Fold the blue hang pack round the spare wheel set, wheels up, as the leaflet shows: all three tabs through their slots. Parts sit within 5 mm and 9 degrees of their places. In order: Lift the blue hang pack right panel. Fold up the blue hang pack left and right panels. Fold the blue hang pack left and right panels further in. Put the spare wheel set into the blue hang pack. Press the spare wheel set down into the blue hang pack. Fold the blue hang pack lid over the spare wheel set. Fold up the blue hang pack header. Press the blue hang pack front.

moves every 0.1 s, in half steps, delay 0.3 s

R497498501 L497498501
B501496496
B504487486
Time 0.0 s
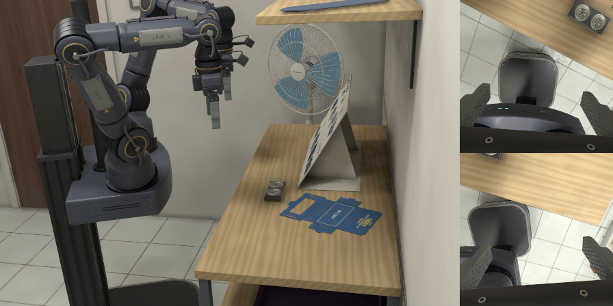C523 R483611576500600500514500401110e407551558 L491613649500600500514500401110e436547705

R498500499 L498500499 B508474473
B511462462
B513452452
B514444444
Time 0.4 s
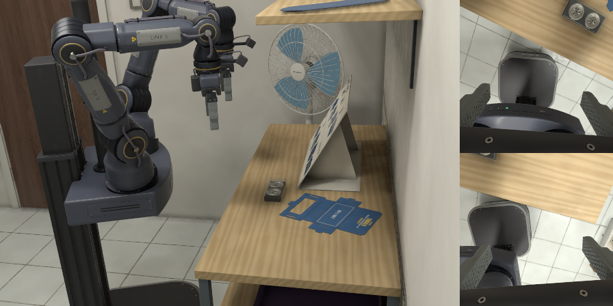C523 R482610568500600500509500400110e406551552 L493613640500600499510499400110e441547698

B514441440
B514443442
B514444442
B513451450
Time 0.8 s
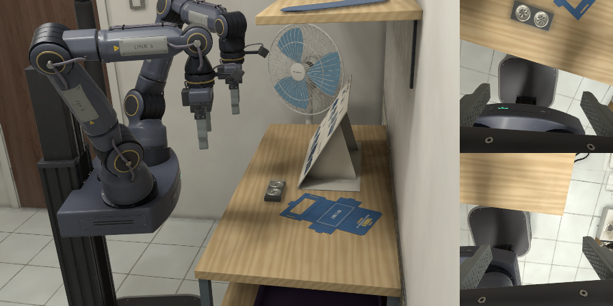C523 R478611531500600500493500400110e399551530 L499613601500600500494500400110e457547668

B511458458
B508470470
B505484483
hold
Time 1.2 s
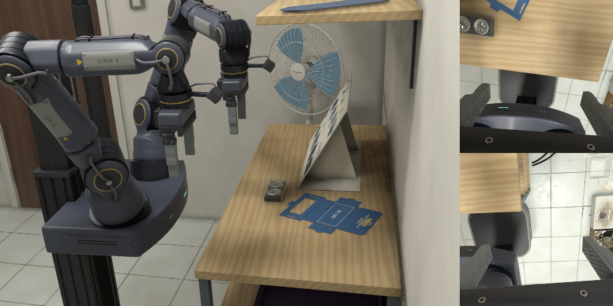C523 R467611499500600500478500402110e389551509 L499613564500600500478500402110e468547637

hold
hold
hold
R506506506500498500474 L505510503500508500474
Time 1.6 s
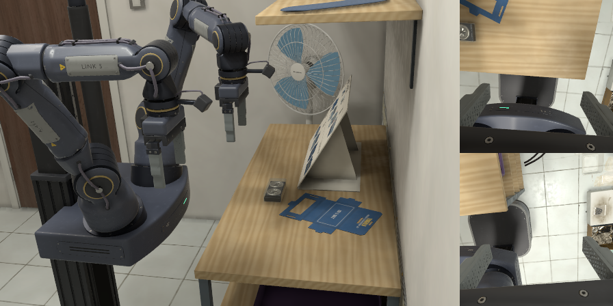C523 R464610494500600500475500403110e387551506 L498613559500600500475500403110e469547631

R515512517500494500500 L514520511498518499500
R530522527500486500500 L522530517497526498500
R544534535500482500500 L529538518497532498500
R556544546500478500500 L531542518496536500500
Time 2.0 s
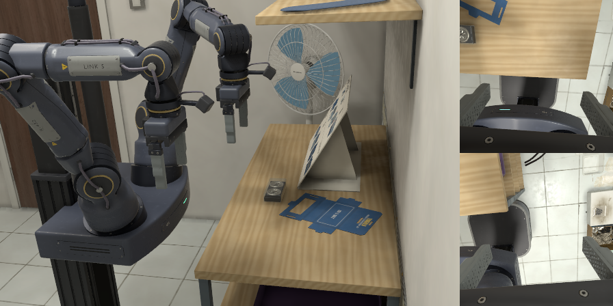C523 R466612495500600500477500403110e389550506 L500616559500600500469500405110e470547631

R561548549499476497500 L530542519496536500500
R563550550499474497500 L530540519497536498500
R564550553501472498500 L529542518497536498500
R565550551500474500500 L530542517494536498500
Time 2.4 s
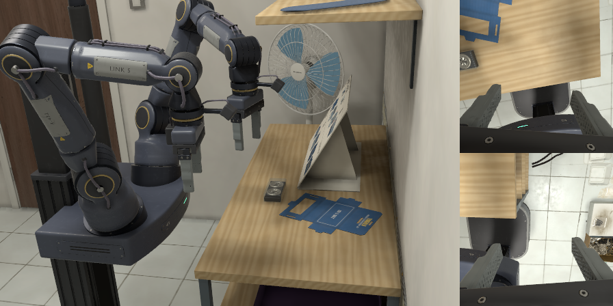C523 R478621503499600500493500400084e401546509 L507625562500600497446497416084e474549634

R563548550500476500500 L530542517494536498500
R565550551501474498500 L529542518497536498500
R564550548499474497500 L529540518497534498500
R563550550499474497500 L530540517497536498500
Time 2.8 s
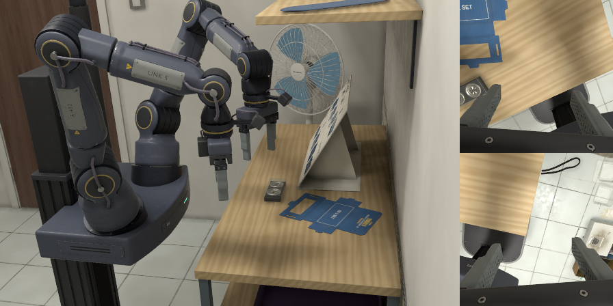C523 R492633514499600500513500401084e420544516 L514634566500600493425496434084e479552636

R565550551501474498500 L530542517497536498500
R564550548501474498500 L527542517497536498500
R564550548501474498500 L529542518497536498500
R563550550501474498500 L529542518497536498500
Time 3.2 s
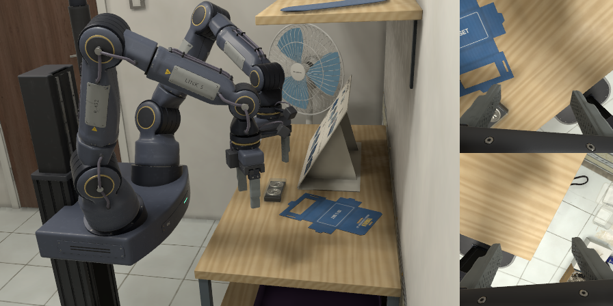C523 R506644525499600500532500405084e439546522 L521644570499600491410495457084e485555638

R561548549501474498500 L528540516496534500500
R562548547501474498500 L528540516496534500500
R564550548499474497500 L530540517495536497500
R562550547498476499500 L530540517495536497500
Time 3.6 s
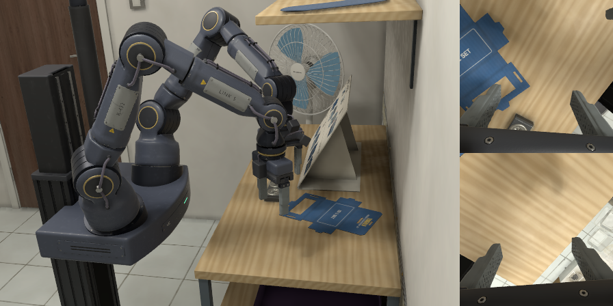C523 R521656535499600500550501414084e456554528 L527653573497599489402495483084e492561640

R562550547500476500500 L529540518497536498500
R564550548501474498500 L529542518497534498500
R564550548501474498500 L530542517497536498500
R560548548501474498500 L528542516497536498500
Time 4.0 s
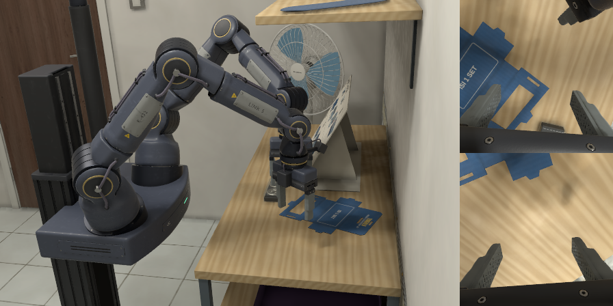C523 R535667546499600500566501425084e471565534 L534662577495599487401496511084e498567642

R556548543501476498500 L528542516497534498500
R538546527499486497500 L527540517497534498500
R517544514499494497500 L525538516497534498500
R504534505 L523532512497530498500
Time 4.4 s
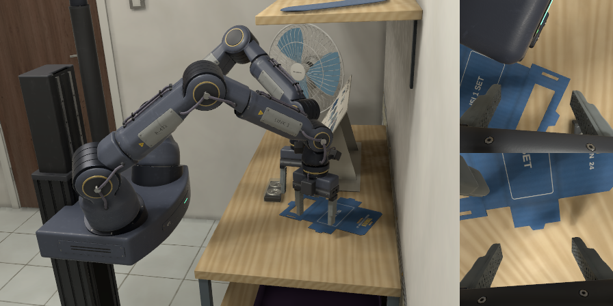C523 R549678556499600500579501439084e483580539 L541672581492599486407498537084e505576644

R500522500 L516524508498520499500
R498512499 L508512505498510499500
hold
hold
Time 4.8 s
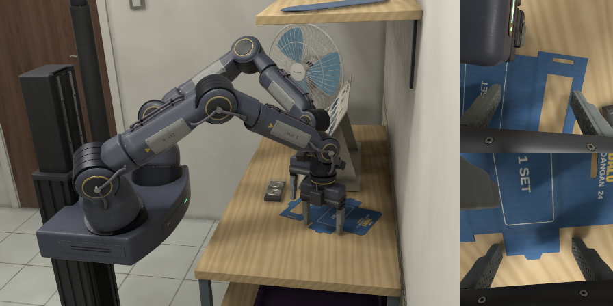C523 R552687558500600500581500441083e487586541 L547680584490598486418500557084e510584646

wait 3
L497498498
hold
L496498500
hold
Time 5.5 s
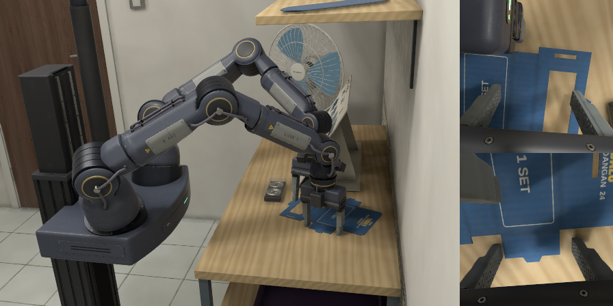C523 R552687558500600500581500441084e487586541 L547680584490598485418500557084e510584646

L498498499
R496502500500498500481
hold
R497504501
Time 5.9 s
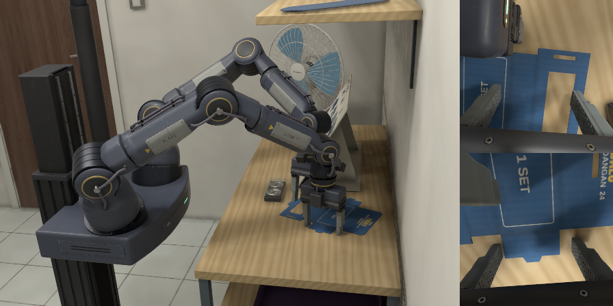C523 R552687558500600500581500441084e487586541 L546680584490598485418500557084e510584646

hold
hold
R498504496
hold
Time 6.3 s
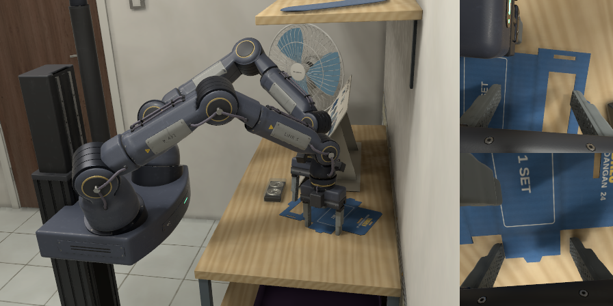C523 R552687559500600500582500442068e487587541 L546680583490598485418500557084e510584646

R498504496500500500497
R496504495
R495504490
R492504478e500498496 L498500499
R489504462
R486504451 L498500499
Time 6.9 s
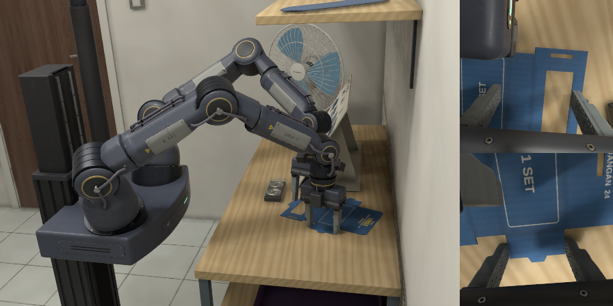C523 R552687558500600500582500442068e487586541 L547680584490598485418500557084e510584646

R482504439 L498502499
R480504430 L498504499
R477504428 L500504500
R474504433 L500504500
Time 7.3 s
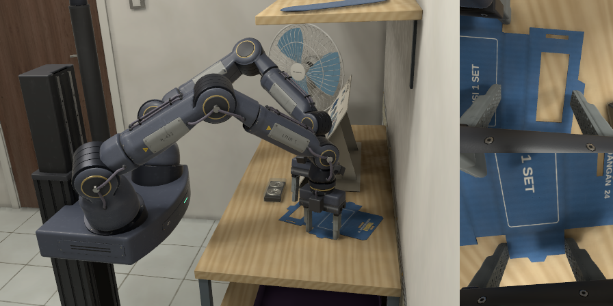C523 R549687547500600500582500442068e486584536 L547681583490598485418500557084e510584646

R457504460 L497504501
R439504487 L497506501
R432504506 L497506501
R431504515 L498504499
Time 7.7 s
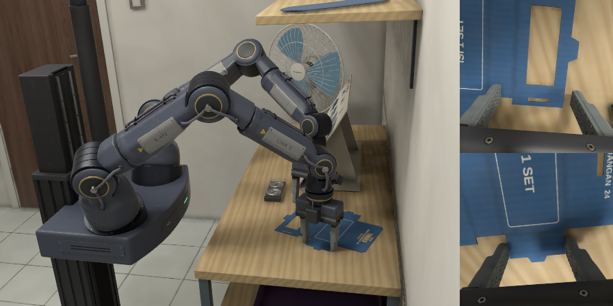C523 R542687536500600501581500442068e482579528 L547682584490598485418500557084e511585646

R430504517 L498504499
R426504519 L498504499
R433504516 L497502501
R441504514
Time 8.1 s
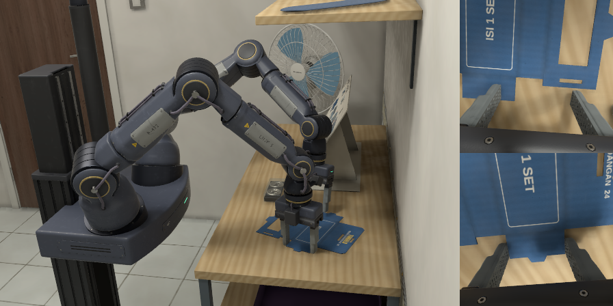C523 R530687539501600500582500442067e476571528 L547683583490598485418500557084e511586646

R459502512 L499500502
R470504509 L500500500
L498500499
hold
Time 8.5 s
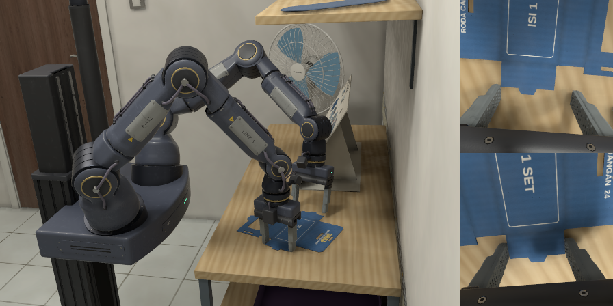C523 R518687541500600500582500442067e472566530 L547684584490598485418500557084e511586646

hold
hold
R497482501491498487500 L497498498493500488500
R498466499485498479500 L494498494486498477500e485482526
R502468501489498484500 L494496498487496482500e489486521
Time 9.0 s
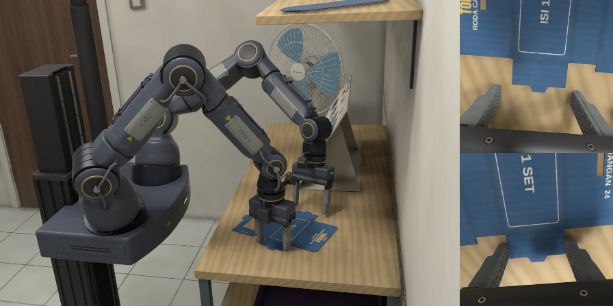C523 R517687542500600500582500442067e471565530 L547684584490598485418500557084e511586646

L497498498494498494500
hold
hold
R497498501
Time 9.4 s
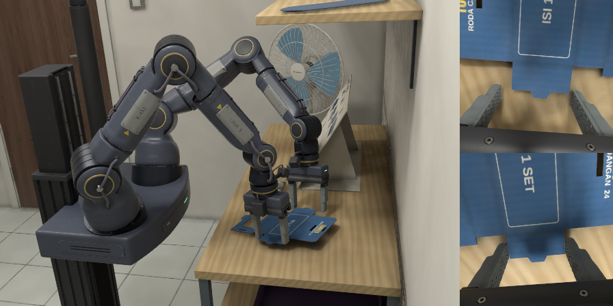C523 R517682542510599493582488444068e466560536 L546684583501598478418513556084e509583649

hold
R496498500
R496496500
hold
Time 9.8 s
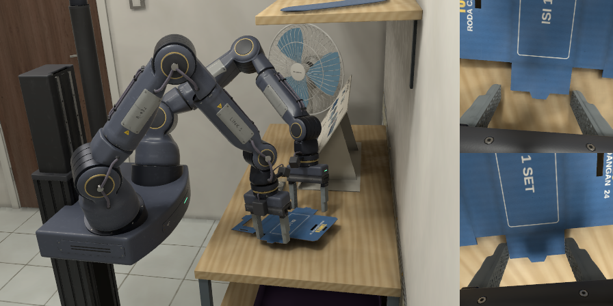C523 R517682542510599493582488444068e466560536 L546684583501598478418513556084e509583649

hold
hold
L498498499500500500481
hold
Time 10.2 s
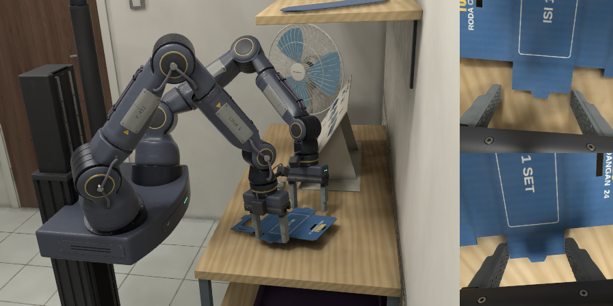C523 R517682542510599493582488444068e466560536 L546684583501598478418513556084e509583649

hold
hold
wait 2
L498498499500500500497
hold
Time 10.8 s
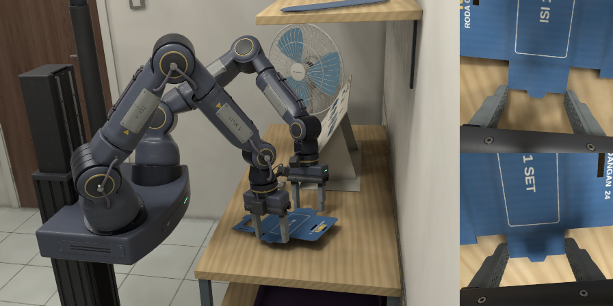C523 R517682542510599493581488443068e466560536 L546684583501598478418513556067e509583649

hold
R497500501499498497508 L498500499
hold
R499498502500498500500
hold
R494504494504498498500
R491510485513498491500
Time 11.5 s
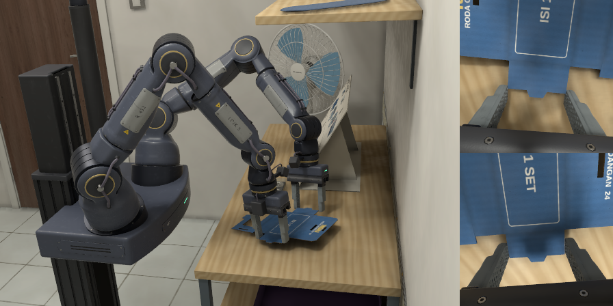C523 R516682542511599493581487444076e466560536 L546684583501598478418513556067e509583649

R490512482518498487500
R493508486519498486500
R493504493514498490500
R495500497508498495500
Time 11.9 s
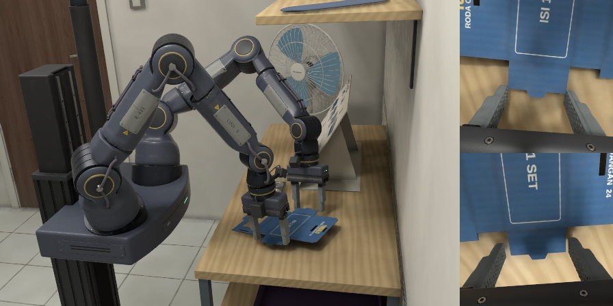C523 R516683540515599499582487444076e465559529 L546684583500598478418513556067e509583649

R497500501
hold
hold
hold
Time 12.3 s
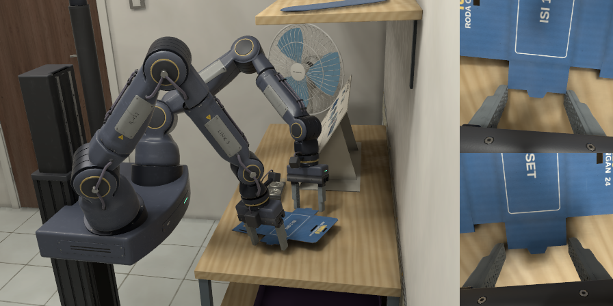C523 R515684539520598507582487444076e464560523 L546684583500598478418513556067e509583649

hold
R500500500
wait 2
R498498499
hold
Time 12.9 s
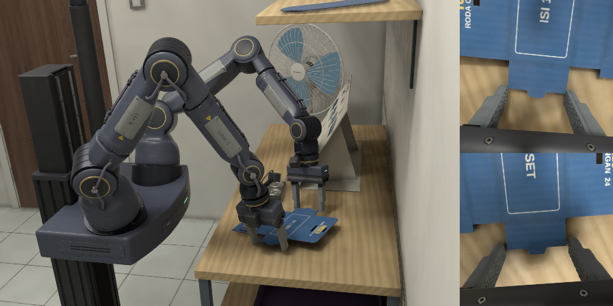C523 R515685539520598507582487444076e464560523 L546684583500598478418513556067e509583649

R498498499500500500489
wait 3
R499498502497500501500 L497498501501500498500
R497498501489502510500 L497498501513498494500
R497498501483504520500 L497498501525496490500
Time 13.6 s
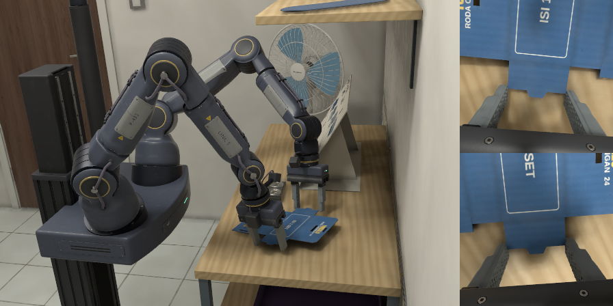C523 R515684538520598507582487444068e464560523 L546684583500598478418513556067e509583649

R497498501479504522500 L497498501529496488500
R497498501477502521500 L497498501529498485500
R499498502478502516500 L497496498526498486500
R500496504478502512500e514514559 L495496497521498485500
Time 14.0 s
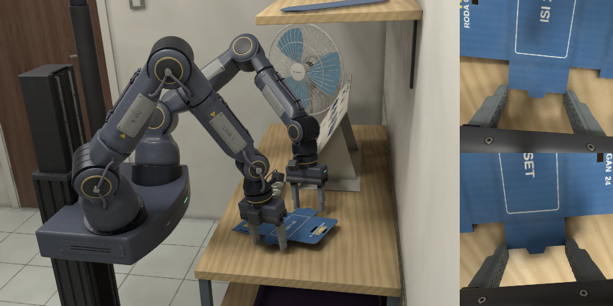C523 R515684538510599498582490443068e467561532 L546684583506599491418510556068e507578640

R502490508485500497500 L492490495504500486500
R501486513490498482500 L488484492487502487500
R504482517497496472500 L485482490476502489500
R503480518503494466500 L482484491470504491500
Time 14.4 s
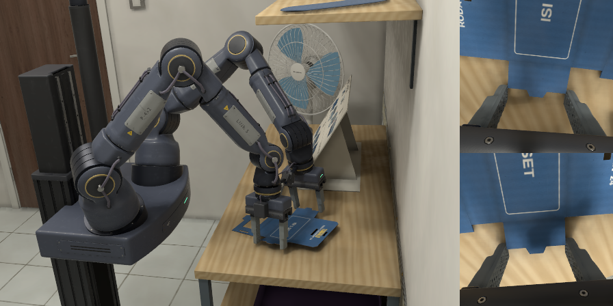C523 R515684539498598481582491443068e469563543 L546683583518598508418511556068e504574630

R501482517503494466500 L482484491469506489500
R500484519498492466500 L482486491469506485500
R499486521493494470500 L483488494473504483500
R496490517489498476500 L484490495481502481500e470472481
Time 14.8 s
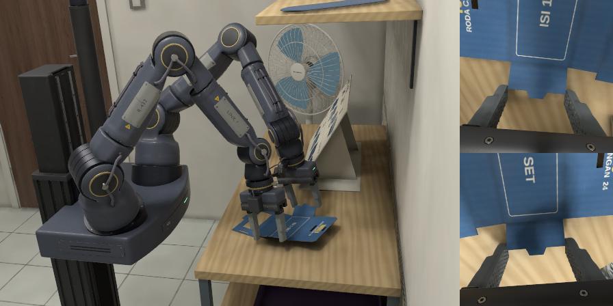C523 R515680541518596479579473445068e461557551 L544680582527596491421527554068e500568637

R496494509489500481500 L489492498487500482500e476478478
R496494507491498485500 L489494498490500486500e487488487
R498498503497498493500 L491500499497500498500e490492482
R501502503502500504500 L494504498505500508500e489492469
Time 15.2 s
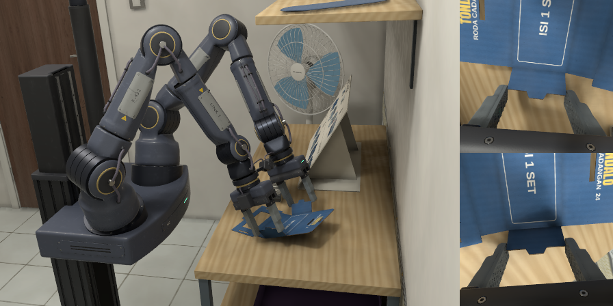C523 R515678544537589474573455449068e453559571 L541677581539588474427547550068e493562635

R504502498507500507500 L502502494505500510500e493496470
R502502497509500508500 L503502492506500509500
R504502498508500510500 L502502494506500509500
R504502498510500514500 L502504497509500515500
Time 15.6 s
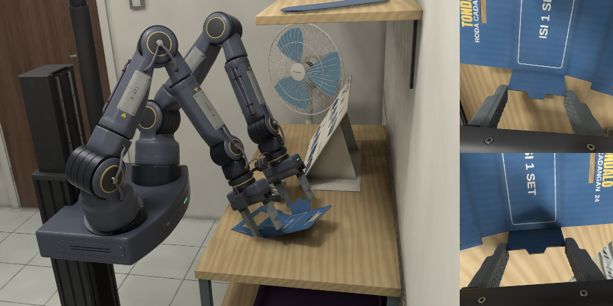C523 R515678545538588473573453450068e453558570 L540677581539588474427547550068e491560630

R505506496516500522500 L503506495515502524500
R506508494519500529500 L506508494518500531500
R507508493522500528500 L505508492520500532500
R506508494522500528500 L504508493521500530500
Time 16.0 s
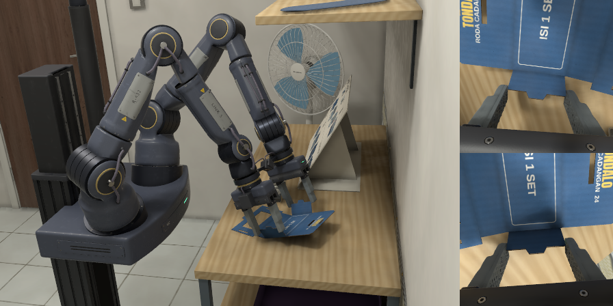C523 R516679544526595481578468446068e460556552 L542678580527594482422533553068e498566637

R505508496522500528500 L503508495521500530500
R504502498521500530500 L502504497520500532500
R504494498521500530500 L502496497520500532500
R499492502523502531500 L496492500521500530500
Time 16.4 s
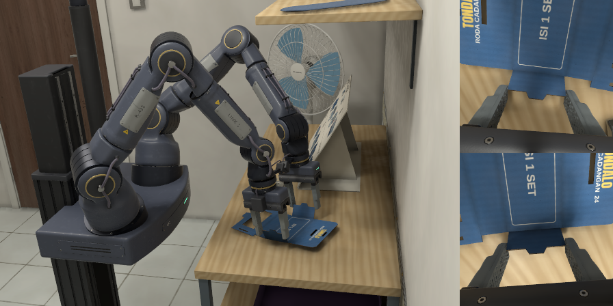C523 R517680543506600495582492444068e467561530 L543680579507600496417508556068e506576634

R491492506523502531500 L490492505521500530500
R484492511521502530500 L482492510521500530500
R482492513521502530500 L481492511521500530500
R485494512521502530500 L482494513521500530500
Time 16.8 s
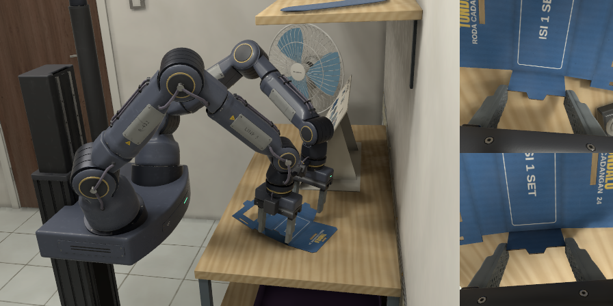C523 R517679543481597513580524445068e472569520 L543679579481597513419477555068e511585626

R486494510520500532500 L484494511521500530500
R488496507515500524500 L486496507515500524500
R495500504505502508500 L493498503505502508500
R500502500494502491500 L500502500494502491500
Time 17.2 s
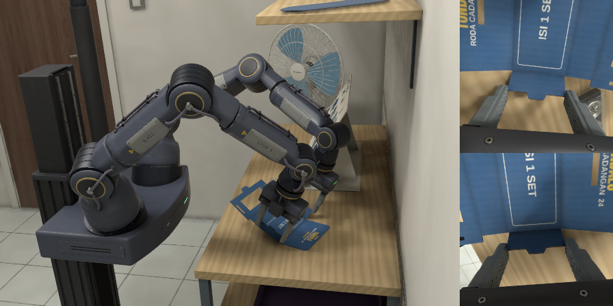C523 R515677545462589526574546450068e478577515 L540677581462589525426455550067e514595618

R505506496484502480500 L505504496487500480500
R512508493481502474500 L510508495484500473500
R513508491479502470500 L513508494482500469500
R514510490477502469500 L513510491479500470500
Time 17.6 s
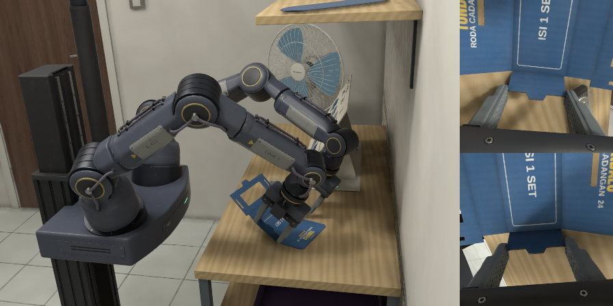C523 R514677545460587528573548451068e477576516 L540677581460588526427452550067e513593619

R514512490477500469500 L514510490479500470500
R510512492477500469500 L510510492479500470500
R501512498479500470500 L501510498480500468500
R495510504485500476500 L495508504485500476500
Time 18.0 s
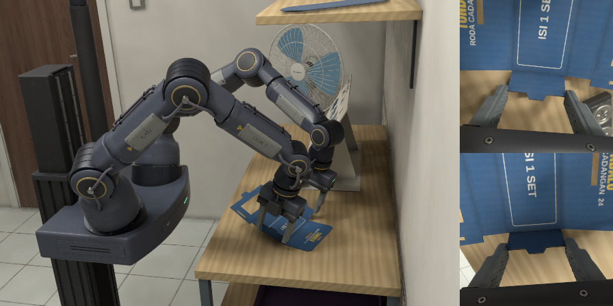C523 R517679543481597514580524445068e472568521 L543679579481597513420477555068e510584627

R495504504 L493502503492500490500
R499500502497500498500 L497500501
hold
hold
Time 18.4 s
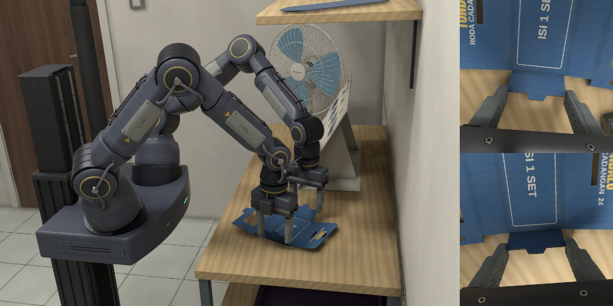C523 R518681543500600501583501444068e468563527 L543681579500600500417501556067e507578633

R497500501501500498509 L497498501500500500509
hold
hold
hold
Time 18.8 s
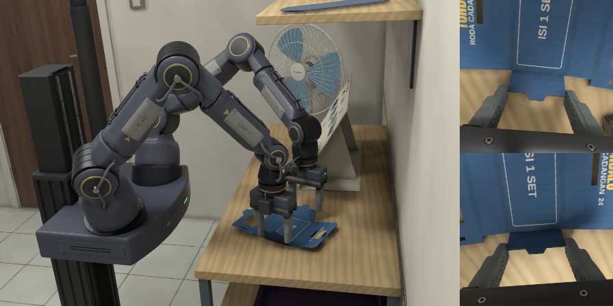C523 R518681543500600500583500444067e468563528 L543681579501600499417501556067e507578633

hold
hold
R497500498 L499500502
R490504486504500498500 L507506512496500502500
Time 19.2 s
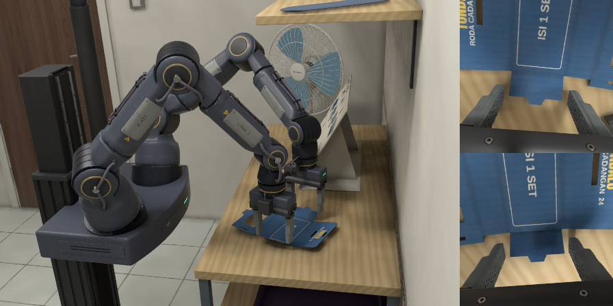C523 R518681543500600500583500444076e468563528 L543681579500600499417501556076e507578633

R482510476509500494500 L515512524491500506500
R482514476512500493500 L515514524488500507500
R486516481512500493500 L511514519488500507500
R492510490 L505508510492500505500
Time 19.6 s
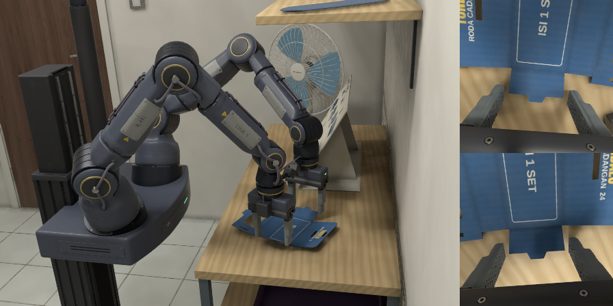C523 R516683540502600503583500444076e467563524 L545682581498600497417500556076e508579636

R497502498502502497500
hold
R498498499500500500500
hold
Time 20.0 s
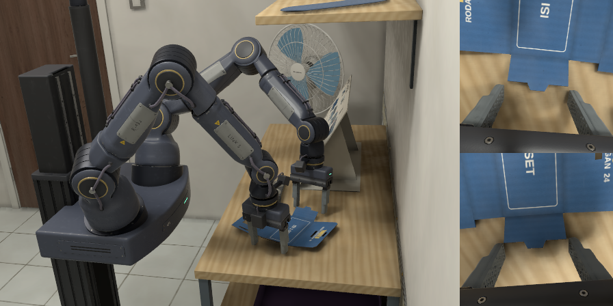C523 R514685538506599509582500443076e466563519 L547684584495599491417501556076e510582641

hold
R499498502500500500463 L498500499500500500463
hold
L497498501
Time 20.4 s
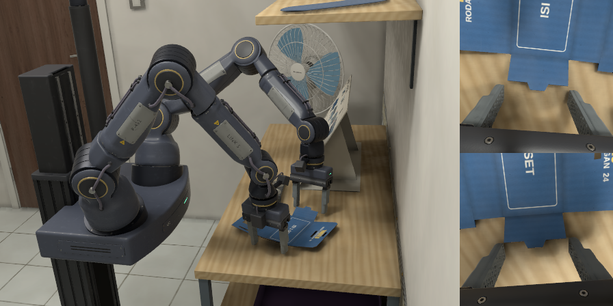C523 R514685537506599509582500443076e466563519 L547684584495599491417501556076e510582640

hold
hold
hold
hold
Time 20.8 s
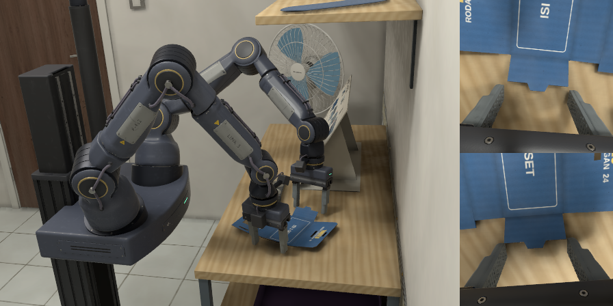C523 R514685538506599509582500443058e466563519 L547684584495599491417501556067e510582640

hold
L498498499
R501494503 L494494491503502499500
R503488507497502501500 L490488482
R509482513 L488484478
